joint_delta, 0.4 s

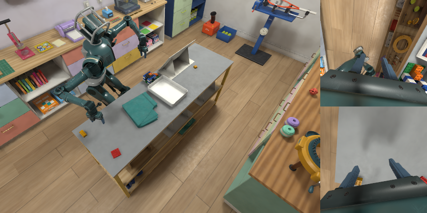R joints 106 136 -101 114 -100 95 75, 125 -588 885, 2 0 -100, 99 -12 2, 86. L joints 105 63 -110 120 93 -81 107, 385 259 908, 0 -1 -100, 78 -63 0, 48. Torso joints 355. Base. Camera 677 -1327 2114, -4 60 -80, 100 7 1

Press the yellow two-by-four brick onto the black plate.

R463565529359501466521500 L501500500500500499500500
